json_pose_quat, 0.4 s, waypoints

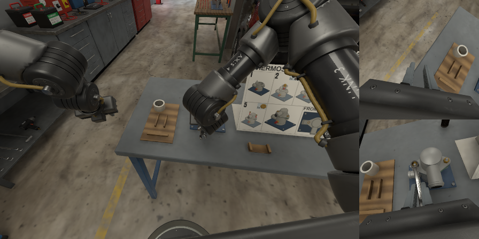R 530 -156 971, 66 -11 -74, -17 -99 0, 12. L 539 216 1040, 54 9 -84, 16 -99 0, 23. Base. Head -7 48. Camera 128 -10 1430, 66 -8 -74, -12 -99 0
{"right": {"position": [0.530, -0.156, 0.971], "rotation": [0.031, 0.930, -0.078, 0.357], "gripper": 0.012}, "left": {"position": [0.539, 0.216, 1.040], "rotation": [0.022, -0.955, -0.079, -0.283], "gripper": 0.023}, "base": [0.000, 0.000, 0.000], "head": [-0.123, 0.838]}

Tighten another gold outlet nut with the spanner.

{"right": {"position": [0.530, -0.156, 0.977], "rotation": [0.027, 0.951, -0.081, 0.298], "gripper": 0.000}, "left": {"position": [0.540, 0.216, 1.039]}, "head": [-0.124, 0.835]}
